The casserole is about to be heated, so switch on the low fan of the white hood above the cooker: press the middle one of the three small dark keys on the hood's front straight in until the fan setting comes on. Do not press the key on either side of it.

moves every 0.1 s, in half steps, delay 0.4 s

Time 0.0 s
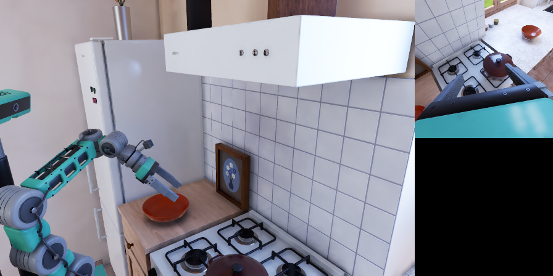C518 R474619462576565494503487401110e379593403

hold
R500494500
R500484500e500484500
R500468500e500466500
R500454500e500454500
R500444500e503452504
R500444500e502452505
R500450500e501454503
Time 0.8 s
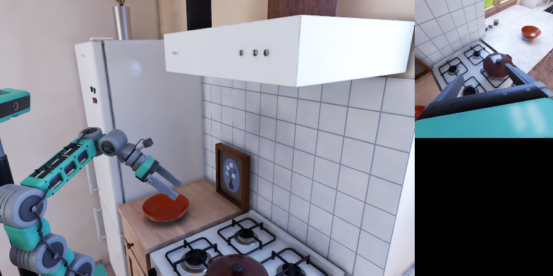C518 R474615462576565494503487401110e379590403

R500458500e500456500
R500458500e500456500
R500458500e498456499
R500456500e500456500
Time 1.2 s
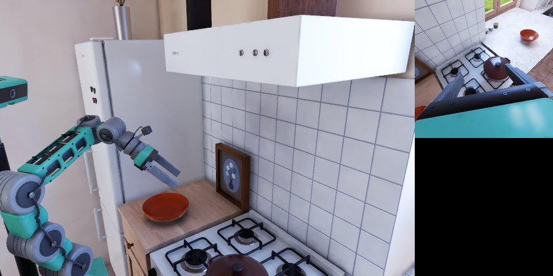C518 R474604462576565494503487401110e380581404

R500460500e499456497
R500470500e498458495
R500484500
hold
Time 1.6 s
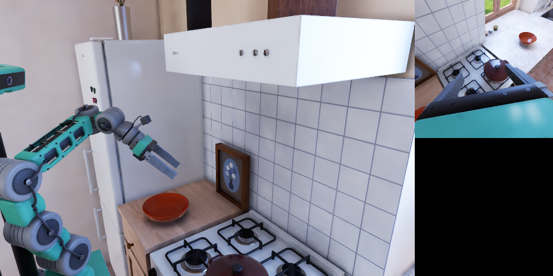C518 R474596462576565494503487401110e380572404

hold
hold
hold
R518486496499498497460
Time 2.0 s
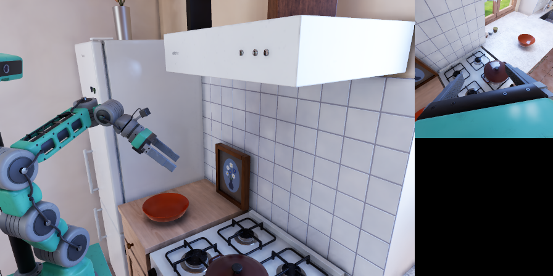C518 R474592462576565493503487401110e379566403

R538472494499496493460
R560456488497494489460
R575446480496492486500
R584438469495494484460
R584434460495494481460
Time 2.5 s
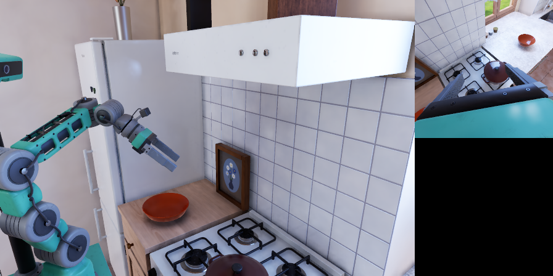C518 R476590462577564494503487401110e378566404

R580434451493494480460
R578434443490496481460
R574434434490496481460
R568436428488498480460
